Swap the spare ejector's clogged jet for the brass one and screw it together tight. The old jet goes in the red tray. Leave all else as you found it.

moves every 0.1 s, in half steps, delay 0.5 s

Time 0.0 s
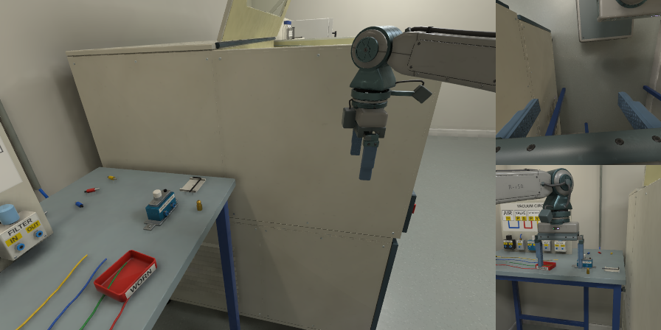C526 R558566378500600500479500402110e613527312

hold
R500496500
R500488500e500488500
R500478500e500476500
R500468500e500464500
R500458500e500460500
R500448500e498458502
R500448500e498458502
R500456500e498458500
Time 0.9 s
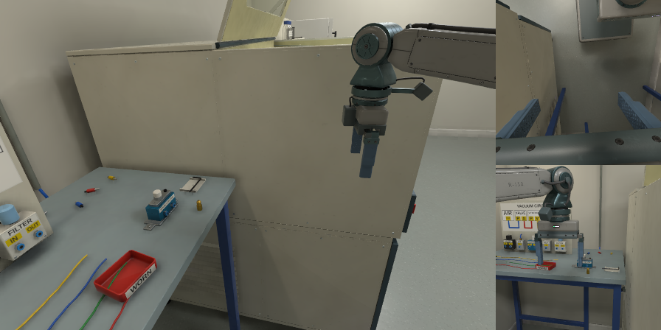C526 R558563378500600500479500402110e613525312

R500460500e500458500
R500460500e500458500
R500458500e500458500
R500460500e500458500
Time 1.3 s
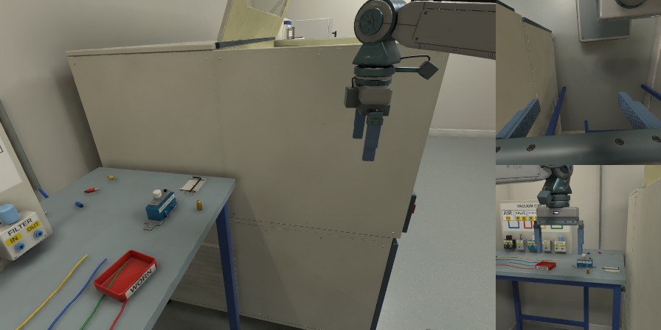C526 R558553378500600500479500402110e613516312

R500460500e500458500
R500458500e500458500
R500458500e500458500
R500458500e500458500
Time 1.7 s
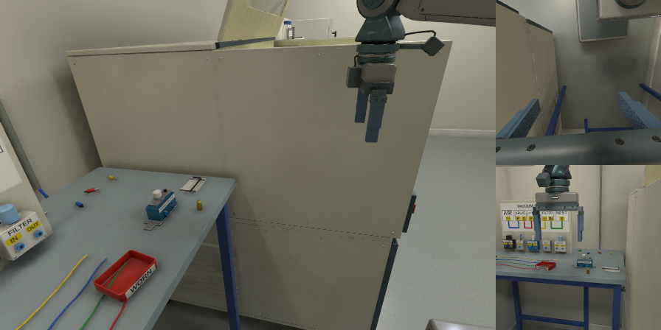C526 R558544378500600500479500402110e613507312

R500458500e500458500
R500458500e500458500
R500458500e500458500
R500458500e500458500
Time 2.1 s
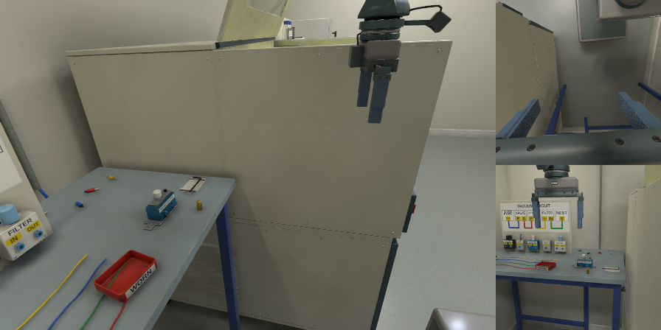C526 R558535378500600500479500402110e613497312

R500462500e500458500
R500470500e502458500
R500480500e504468500
R500490500e502484500
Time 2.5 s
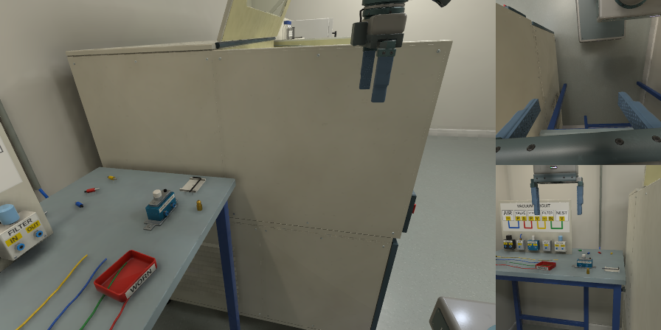C526 R558526378500600500479500402110e613488312

hold
hold
hold
B506500500
